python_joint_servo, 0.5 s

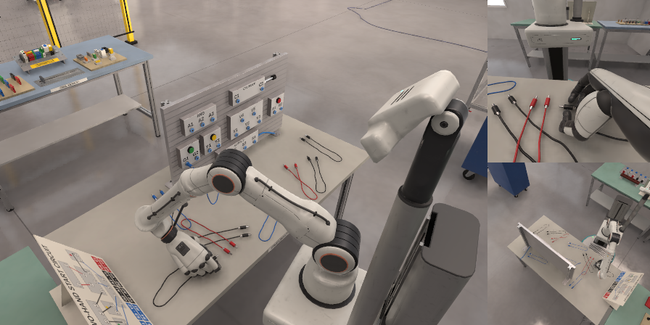R joints -12 54 86 -146 -107 81, 465 37 1, -22 -50 -84, -92 40 1, 10, tips 25 44 155, 25 89 157, 9 62 105, -14 57 94, -30 55 85. Torso joints 531. Base. Camera -31 654 1093, 40 -67 -63, -85 -52 1
arm.servo_j([-0.211, 0.943, 1.497, -2.543, -1.872, 1.417])
arm.gripper.move(0.010)
arm.move_thumb(0.025, 0.044, 0.155)
arm.move_index(0.025, 0.089, 0.157)
arm.move_middle(0.009, 0.062, 0.105)
arm.move_ring(-0.014, 0.057, 0.094)
arm.move_little(-0.030, 0.055, 0.085)
torso.move(0.531)
base.move(0.000, 0.000, 0.000)

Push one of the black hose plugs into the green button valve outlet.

arm.servo_j([-0.217, 0.951, 1.488, -2.536, -1.872, 1.420])
arm.move_thumb(0.024, 0.044, 0.155)
